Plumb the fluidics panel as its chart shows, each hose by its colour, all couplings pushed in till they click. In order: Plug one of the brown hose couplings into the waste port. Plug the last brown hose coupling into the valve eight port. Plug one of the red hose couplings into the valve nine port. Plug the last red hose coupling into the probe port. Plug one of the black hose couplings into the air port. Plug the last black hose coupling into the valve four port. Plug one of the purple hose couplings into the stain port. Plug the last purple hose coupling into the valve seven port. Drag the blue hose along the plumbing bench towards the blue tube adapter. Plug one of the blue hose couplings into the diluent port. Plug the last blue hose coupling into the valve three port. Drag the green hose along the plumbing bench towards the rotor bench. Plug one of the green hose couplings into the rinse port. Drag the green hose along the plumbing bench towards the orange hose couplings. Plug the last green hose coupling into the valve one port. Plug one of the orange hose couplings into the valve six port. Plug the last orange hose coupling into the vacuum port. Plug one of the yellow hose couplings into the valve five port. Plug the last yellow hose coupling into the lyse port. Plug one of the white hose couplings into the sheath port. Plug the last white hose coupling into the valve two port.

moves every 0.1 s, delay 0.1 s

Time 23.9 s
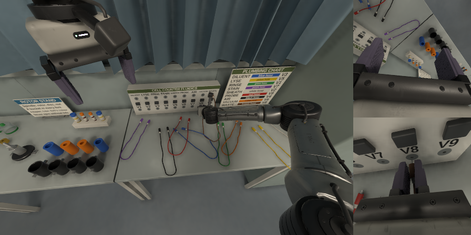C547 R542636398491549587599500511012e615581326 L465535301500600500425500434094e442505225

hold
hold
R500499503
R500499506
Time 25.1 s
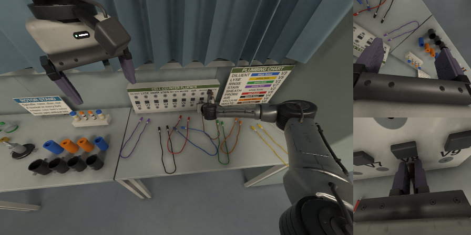C548 R542636403491549587599500511012e612581329 L465535301500600499425500434094e442505226

R500496511502500500500
R500498503501500500500
R500499501
hold
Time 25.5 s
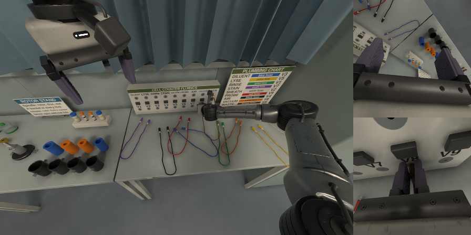C547 R542636402491549586599500510012e613581327 L465535301500600500425500434094e442505225

hold
hold
R500499501500500500515
hold
hold
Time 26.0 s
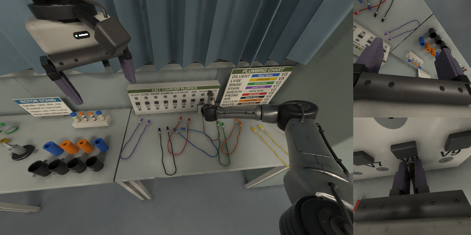C547 R542636402491549586599500510012e613581327 L465535301500600500425500434094e442505225

hold
hold
R500501499
R500499497
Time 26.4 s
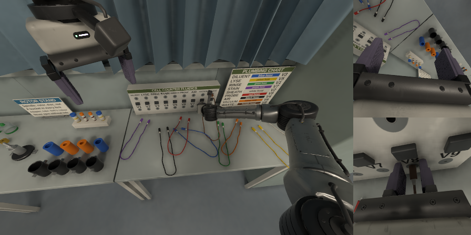C547 R542636402491549587599500510027e613581327 L465535301500600500425500434094e442505225

R501492488
R501485477
R495484466499503500500e508492496
R485488460498507500500
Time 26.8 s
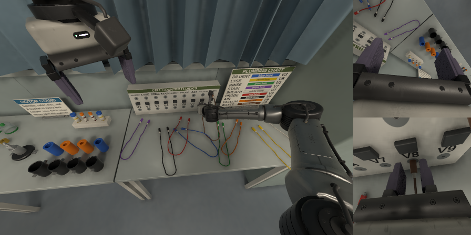C547 R542632395491549587600500510027e616579325 L465535301500600500425500434094e442506225

R471495460498511500500
R462504462497514500500
R458508462496515501500
R459507463496515501500
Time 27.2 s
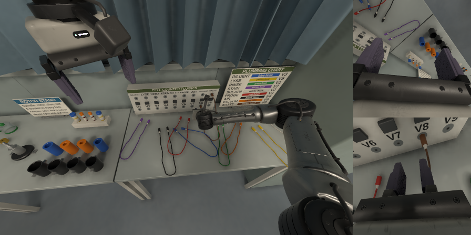C547 R530630378505552585600501493027e603582332 L465535301500600500425500434094e442505225

R467506469497513500500e453510516
R476504477498509499500e464504511
R488502489499505500500e480503505
R496501497e493501502
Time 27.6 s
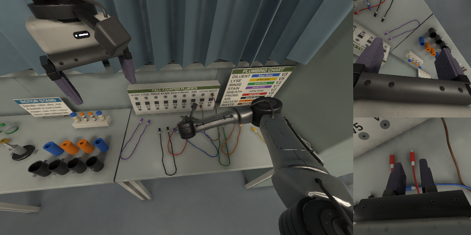C547 R518633366519556581597500477027e587585337 L465535301500600500425500434094e442506225

Re499501500
hold
hold
hold
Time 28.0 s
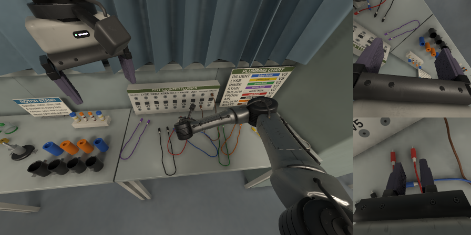C547 R517633366519556581597501476027e587585337 L465535301500600500425500434094e442505225

hold
R503506508
R505513518500499499500
R506519525
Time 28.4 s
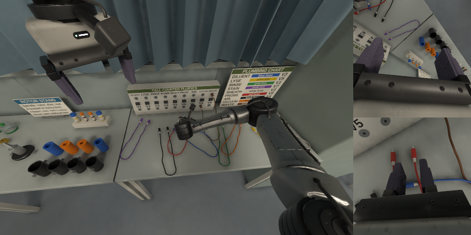C547 R518635369519556581597500477027e588586336 L465535301500600500425500434094e442505225

R506520526500499500500
R506520521
R505518516
R502515510500499500500
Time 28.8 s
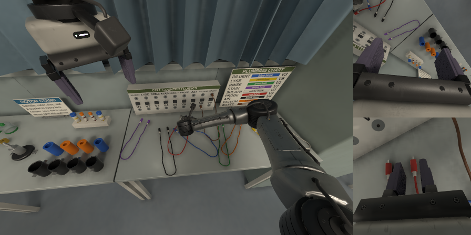C547 R521643378519556581597500477027e588589336 L465535301500600500425500434094e442505225

R501513506
R501508503
hold
hold
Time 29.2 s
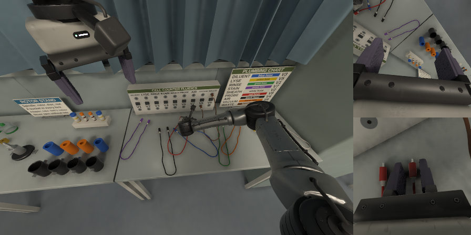C547 R521647381518556581598500478027e588590336 L465535301500600500425500434094e442505225

R500501501500500500473
hold
hold
hold
R501501500
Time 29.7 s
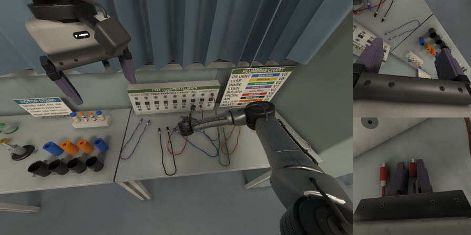C547 R521647381518556581598500478013e588590336 L465535301500600500425500434094e442505225

hold
R502495499
R502484498
R508473502500498500500
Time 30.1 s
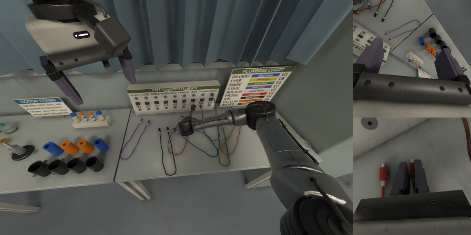C547 R521644381518556581598500478012e589589336 L465535301500600500425500434094e442505225

R520470508500494500500
R532473513500490500500
R539478516501489500500
R541485518501488500500
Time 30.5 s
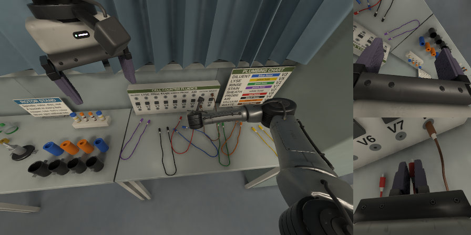C547 R533633386508556583600500490012e605582331 L465535301500600500425500434094e442505225

R542492519501488500500
R539502516501488500500
R532514511500489500500
R526517506500493500500
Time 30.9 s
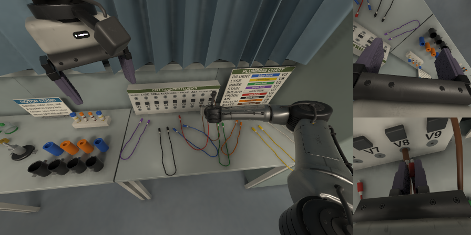C547 R549633392494555583600500508012e621579322 L465535301500600500425500434094e442505225

R526510505500497500500
R522503509
R513500515
R503500514
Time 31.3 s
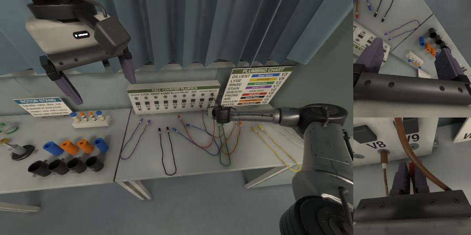C547 R558636396491555583599500510012e625578319 L465535301500600500425500434094e442505225

R499500508
hold
hold
hold
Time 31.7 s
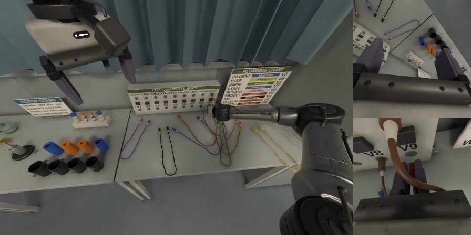C547 R558636398491555583599500510012e624578319 L465535301500600500425500434094e442505225

hold
R499499504
R499499508501499500500
R499498510
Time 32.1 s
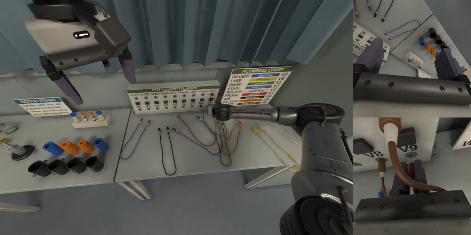C547 R557636400491554583599500511012e624578320 L465535301500600500425500434094e442505225

R499498509
R498497511501500500500
R498496515
R498495520503500501500
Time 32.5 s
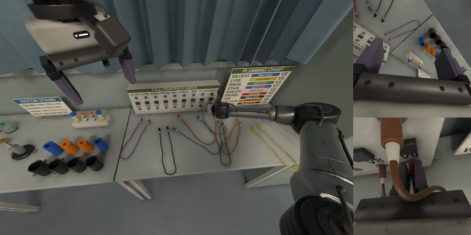C548 R557636403491554583599500511012e622578321 L465535301500600500425500434094e442505226

R498493525
hold
R498492518
R499495509502500500500
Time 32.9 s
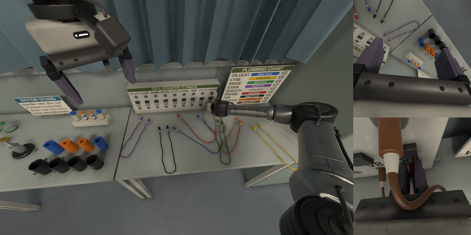C548 R557636405491555583599500511012e621579323 L465535301500600499425500434094e442505226

R500497501501500500500
R500498499
hold
R499498499500500500500
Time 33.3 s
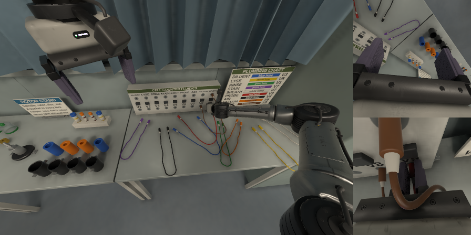C547 R557636404491554584599500511012e622579321 L465535301500600500425500434094e442505225

hold
hold
R499498499501500500510
R500498499500500500509
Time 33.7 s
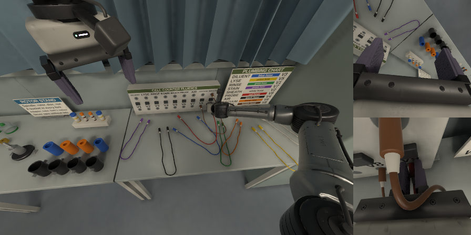C547 R557636404491554583599500511012e622579321 L465535301500600500425500434094e442505225

hold
R500499499
R500500498
R500495488
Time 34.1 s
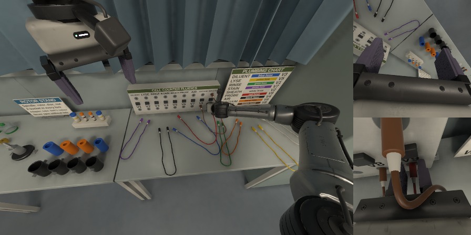C547 R557636403491555583599500511022e622579321 L465535301500600500425500434094e442505225

R499490478
R486488473
R473488473500499500500
R469482474501496500500
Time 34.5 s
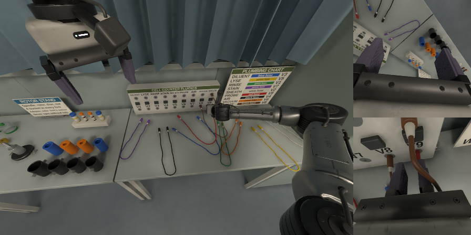C547 R551631392491555583599500511021e624578319 L465535301500600500425500434094e442505225

R473478474501493500500
R471488479501488501500e499495503
R463502485501483501500
R457509489501480501500
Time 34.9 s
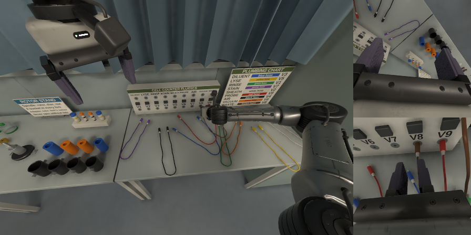C547 R538626383476553582596500528021e622577321 L465535301500600500425500434094e442505225

R456512488501480500500
R457511487502481501500
R460511488502481501500
R467509490501484501500
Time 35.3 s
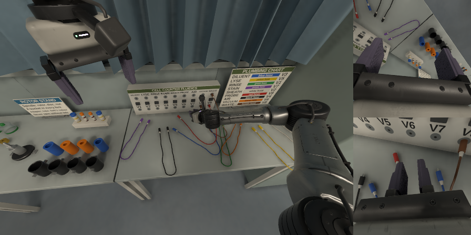C547 R520631378453551573584500554021e616579325 L465535301500600500425500434094e442505225

R476506493501489500500
R488503496500494500500
hold
R500500500
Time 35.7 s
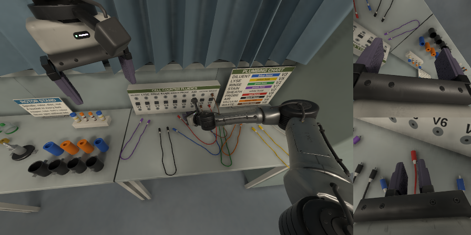C547 R513633376446550567578500563021e613581327 L465535301500600500425500434094e442505225

hold
R499501501501500500506
R495506507501500501500
R489512514501500501500
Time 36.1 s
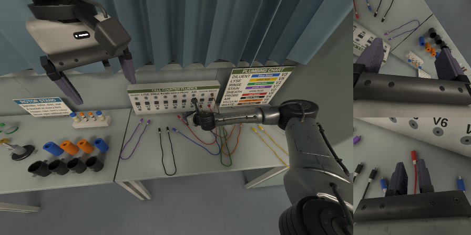C547 R513634377446550568578500563025e612581328 L465535301500600500425500434094e442505225

R484517520502500501500
R483520521502500501500
R486519517501500501500
R491517512501500501500
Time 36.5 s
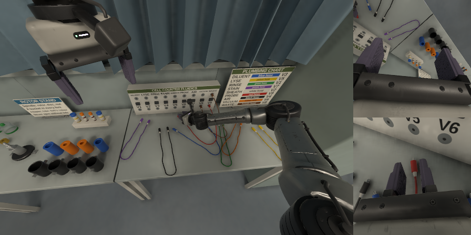C547 R506642385445547569578500563027e603586331 L465535301500600500425500434094e442505225

R494515508
R497513505
R498507502
R500503501
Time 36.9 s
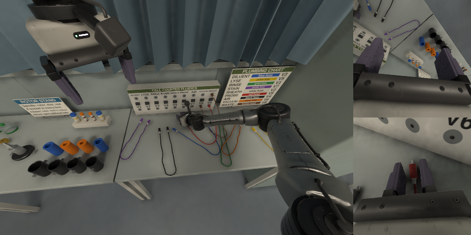C547 R504647388444546569578500563027e599589332 L465535301500600500425500434094e442505225

hold
hold
R500501500500500500473
hold
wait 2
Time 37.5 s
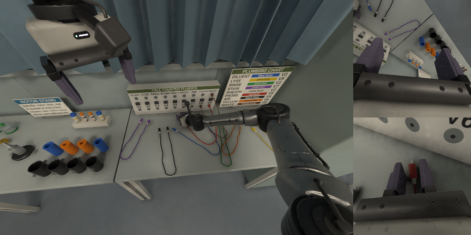C547 R504647387444546569578500563017e599589332 L465535301500600500425500434094e442505225

hold
hold
R501493500
R502480499499501500500e504486501
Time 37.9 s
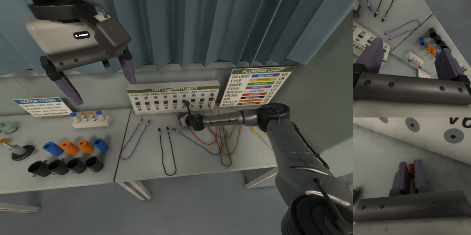C547 R504646387444546569578500563012e600589332 L465535301500600500425500434094e442505225

R505469499499505500500
R507465501498512499500
R509466501497516498500
R509468501497518498500
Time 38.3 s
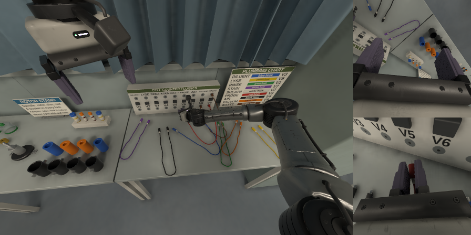C547 R507632387456549575586501551012e602582332 L465535301500600500425500434094e442505225

R509470502497518499500
R509471503497518499500
R509471503497519499500
R508471504497518499500
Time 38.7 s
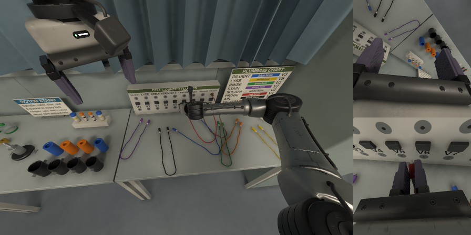C547 R511619388478553582597501526012e599578334 L465535301500600500425500434094e442505225

R506476509497515499500
R504485516498510499500
R501493515
R500497508
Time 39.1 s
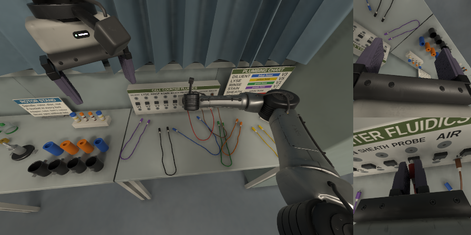C547 R513612394491556582599500511012e595575335 L465535301500600500425500434094e442505225

hold
R500500500500501500500
hold
hold
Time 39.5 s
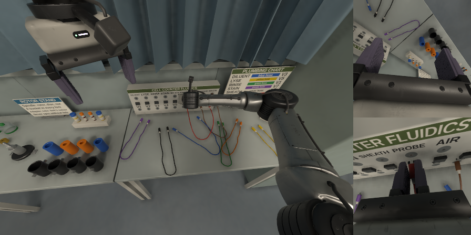C547 R513612394492556582600500510012e595575335 L465535301500600500425500434094e442505225

hold
R501502502
R501502505
R500501506
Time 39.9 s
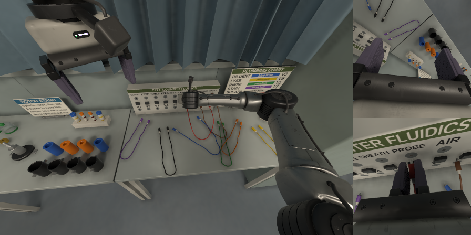C547 R513612395492556582600500510012e595575335 L465535301500600500425500434094e442505225

R499500505
R499500506
R499499508
R499498510501500500500
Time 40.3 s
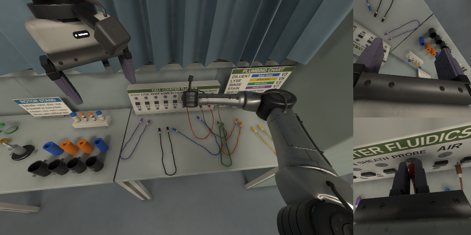C547 R512612397492556582600500510012e594575336 L465535301500600500425500434094e442505225

R499497515502500500500e495495502
R498495520503500500500e493497502
R498493524504500500500e493500502
R499493521
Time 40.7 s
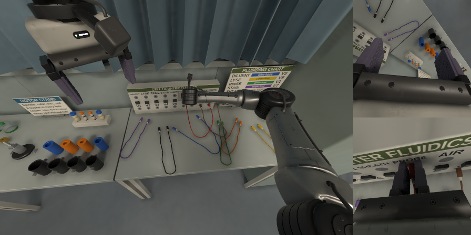C548 R512613400492556582599499510012e592575337 L465535301500600500425500434094e442505226

R499494518
R500497510502500501500
R501499502501500501500
R501500500
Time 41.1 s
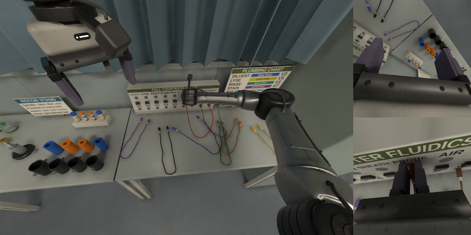C547 R512613399492556582599499510012e593575336 L465535301500600500425500434094e442506225

hold
R500500500500500500500
hold
hold
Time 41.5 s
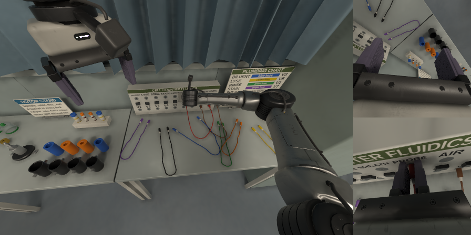C547 R512613399491556582599500510012e593575336 L465535301500600500425500434094e442506225

R500500500500500500515
hold
hold
hold
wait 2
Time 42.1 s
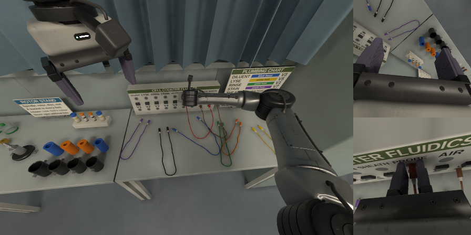C547 R512613399491556582599500510027e593575336 L465535301500600500425500434094e442506225

R500499498
R501493489
R501487479
R499487469
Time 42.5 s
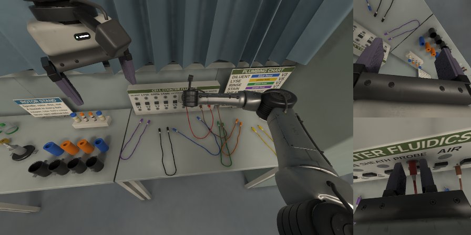C547 R513610395491556582599500511027e595574335 L465535301500600500425500434094e442506225

R495493462501499500500
R486506460502498500500
R479520460502497500500
R476527461501496500500e480508506
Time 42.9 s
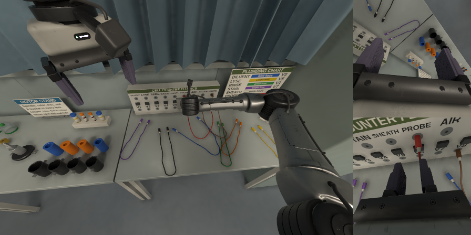C547 R508612378489554583599500513027e594576336 L465535301500600500425500434094e442506225

R476528461501496500500
R476526462502496500500
R476527461502496501500
R476527462502497501500
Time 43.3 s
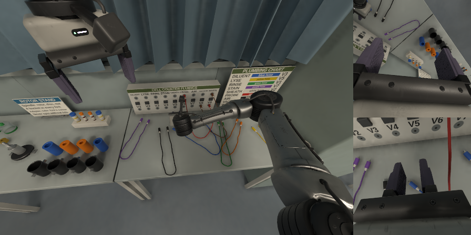C547 R498623361484552584598500519027e583580338 L465534301500600500425500434094e442505225

R477526464502497500500
R482521471501497500500
R487515479501498500500
R494507489
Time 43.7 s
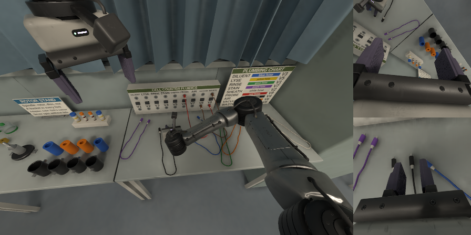C547 R490632348480550584597500523027e572587339 L465534301500600500425500434094e442505225

R498502497500499500500
hold
hold
R499506509
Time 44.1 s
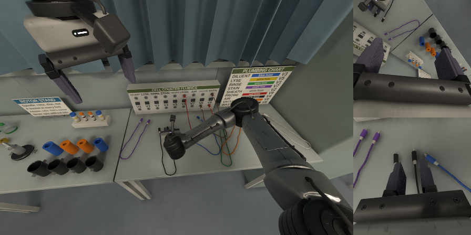C547 R489632348480550584597500524027e572588339 L465534301500600500425500434094e442505225

R497513518500501500500
R495518525
R494520526500501500500
R495519522
